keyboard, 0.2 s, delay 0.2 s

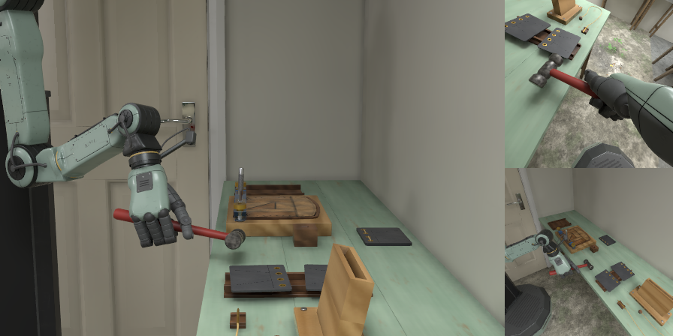R -160 364 1250, 26 93 26, -4 28 -96, 0, tips 73 117 94, 29 57 93, 6 53 80, -16 57 82. Base. Camera 1210, 0 16 99, 100 0 0

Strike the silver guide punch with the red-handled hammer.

> a2 r2 w6 k8 e1 j4 thumb -1 1 -1 middle 0 0 -1 ring 0 -1 -1
